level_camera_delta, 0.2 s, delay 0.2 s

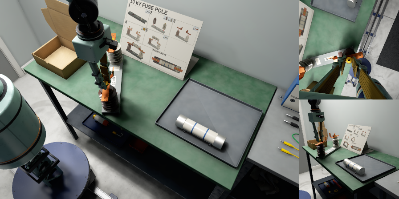R -207 725 647, 0 100 0, -38 0 -93, 26. Base. Camera 918, -2 80 60, 100 3 0

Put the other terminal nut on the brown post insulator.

R500512500500500500488 B500500500
